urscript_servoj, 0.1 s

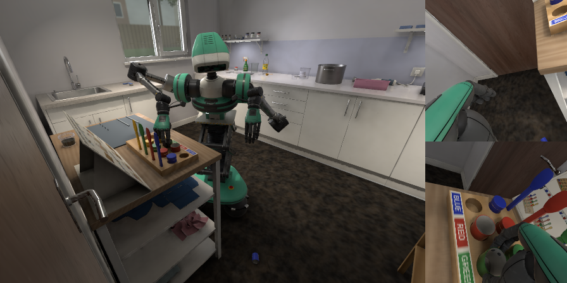R joints -35 132 47 120 76 -46 61, 531 -131 905, 0 0 -100, 96 27 0, 38, tips 16 20 124, 24 72 126, 5 73 125, -11 43 56, -22 42 51. L joints 22 47 9 143 48 -106 33, 420 267 920, 0 0 -100, -100 0 0, 96, tips 15 12 123, 21 -106 124, 4 -106 125, -13 -107 122, -28 -104 102. Torso joints 168. Base. Camera 1315 304 1347, -86 -22 -46, -23 97 -3
servoj([-0.6147, 2.3075, 0.8253, 2.0874, 1.3242, -0.8064, 1.0713]) # right
rq_move(155) # right
set_thumb([0.016, 0.020, 0.124]) # right
set_index([0.024, 0.072, 0.126]) # right
set_middle([0.005, 0.073, 0.125]) # right
set_ring([-0.011, 0.043, 0.056]) # right
set_little([-0.022, 0.042, 0.051]) # right
servoj([0.3908, 0.8157, 0.1632, 2.5041, 0.8388, -1.8553, 0.5732]) # left
rq_move(0) # left
set_thumb([0.015, 0.012, 0.123]) # left
set_index([0.021, -0.106, 0.124]) # left
set_middle([0.004, -0.106, 0.125]) # left
set_ring([-0.013, -0.107, 0.122]) # left
set_little([-0.028, -0.104, 0.102]) # left
set_torso([0.168])
set_base([0.000, 0.000, 0.0000])

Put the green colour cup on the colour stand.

servoj([-0.6163, 2.3062, 0.8229, 2.0913, 1.3169, -0.8050, 1.0766]) # right
rq_move(161) # right
set_index([0.024, 0.073, 0.126]) # right
set_ring([-0.011, 0.044, 0.055]) # right
set_little([-0.021, 0.041, 0.052]) # right
servoj([0.3916, 0.8158, 0.1626, 2.5038, 0.8389, -1.8554, 0.5734]) # left
